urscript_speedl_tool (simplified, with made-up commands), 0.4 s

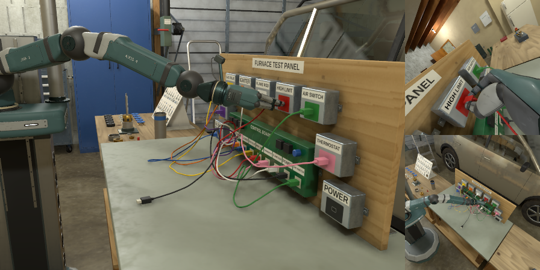R 197 141 928, 91 21 36, 34 12 -93, 2, tips 13 36 122, 15 62 127, 7 45 63. Base. Camera 395, 0 24 97, 100 0 0

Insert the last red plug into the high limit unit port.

speedl(in_tool([0.000, 0.017, -0.028, -0.02, 0.01, 0.00]), a=5)
rq_move(255)
set_thumb([0.000, 0.000, 0.000])
set_index([0.000, 0.000, 0.000])
set_middle([0.000, 0.000, 0.000])
set_base([0.000, 0.000, 0.008])
